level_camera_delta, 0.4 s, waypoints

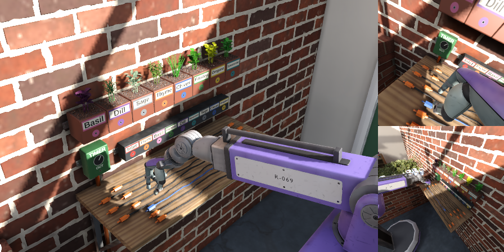R -115 789 899, -15 97 -19, -69 3 72, 7, tips 15 29 122, 15 66 123, 6 36 87, -9 31 79, -18 32 70. Base. Camera 878, 0 53 85, 100 0 0

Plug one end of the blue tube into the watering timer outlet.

R498502498539497460501t500499500i500500500m500500499r500500499l500500501 B500500500
